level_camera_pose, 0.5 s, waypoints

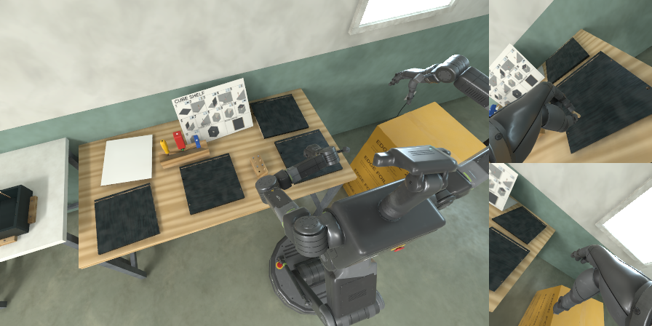R 649 794 816, 0 100 0, -32 0 95, 96, tips 15 -12 123, 21 106 124, 4 106 125, -13 107 122, -28 104 102. L 335 1140 699, 0 100 0, 31 0 -95, 0, tips 15 -38 124, 16 -57 125, 6 -44 66, -10 -41 59, -22 -40 54. Base. Camera 2033, -1 86 51, 100 2 0
R662698454500600500468500595096t500500500i500500500m500500500r500500500l500500500 L584785425500600500531500405000t500500500i500500500m500500500r500500500l500500500 B500500500

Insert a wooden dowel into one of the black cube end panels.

Lt501495499i501504498 B501385501
